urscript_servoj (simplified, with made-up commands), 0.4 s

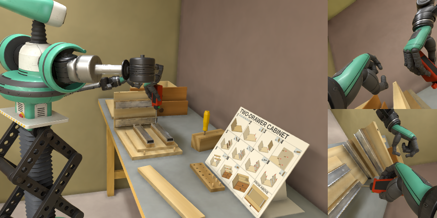R joints 104 64 -108 105 102 -37 -47, 532 -191 209, 39 -7 -92, 26 97 3, 34, tips 0 15 123, 20 62 123, 4 67 123, -12 71 121, -30 67 110. L joints 34 21 -44 97 -50 -4 86, 581 -68 272, 69 -61 -39, -29 26 -92, 10, tips 17 -29 106, 18 -65 108, 7 -44 74, -10 -40 66, -21 -39 60. Torso joints 320. Base. Camera -603 -1289 646, 71 64 -30, 68 -73 5
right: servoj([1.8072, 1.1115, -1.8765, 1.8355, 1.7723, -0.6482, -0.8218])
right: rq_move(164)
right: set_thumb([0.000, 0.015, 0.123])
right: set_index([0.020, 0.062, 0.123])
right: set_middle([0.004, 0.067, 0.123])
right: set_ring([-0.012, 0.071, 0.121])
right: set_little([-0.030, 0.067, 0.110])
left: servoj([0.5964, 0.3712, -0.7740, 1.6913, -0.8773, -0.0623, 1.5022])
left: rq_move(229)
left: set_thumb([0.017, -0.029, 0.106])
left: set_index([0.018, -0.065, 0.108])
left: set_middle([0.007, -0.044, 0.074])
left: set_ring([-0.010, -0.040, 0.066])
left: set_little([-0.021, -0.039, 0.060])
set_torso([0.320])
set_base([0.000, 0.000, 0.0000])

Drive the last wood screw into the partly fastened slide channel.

right: servoj([1.7856, 1.1049, -1.8828, 1.8218, 1.7784, -0.6329, -0.8320])
right: rq_move(203)
right: set_thumb([0.011, 0.064, 0.107])
right: set_index([0.020, 0.044, 0.116])
right: set_middle([0.004, 0.055, 0.119])
right: set_ring([-0.013, 0.067, 0.120])
right: set_little([-0.028, 0.065, 0.109])
left: servoj([0.6003, 0.3679, -0.7742, 1.6838, -0.8768, -0.0600, 1.5027])
left: rq_move(228)
left: set_thumb([0.017, -0.028, 0.107])
left: set_little([-0.022, -0.039, 0.059])
set_base([0.000, 0.000, 0.0003])
